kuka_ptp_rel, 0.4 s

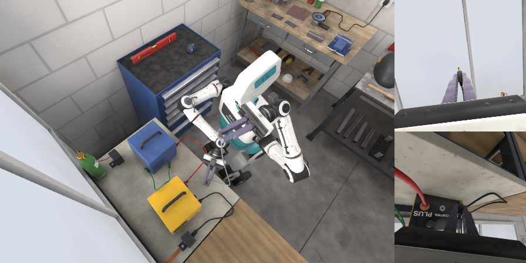R joints 101 -6 -106 107 -149 64 104, 435 227 67, 65 56 -52, -61 79 9, 14. L joints 153 43 -76 92 -114 84 -132, 441 242 700, 100 4 8, 4 -100 1, 14. Torso joints 244. Base. Camera 695 472 1314, -27 -41 -87, -87 49 4

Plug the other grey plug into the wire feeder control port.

R: PTP_REL {A1 14.57, A2 10.21, A3 0.99, A4 -3.57, A5 43.03, A6 -20.06, A7 -48.03}
R: GRIP(0.0)
L: PTP_REL {A1 1.68, A2 -3.94, A3 0.12, A4 -6.77, A5 9.23, A6 10.36, A7 -3.14}
L: GRIP(0.0)
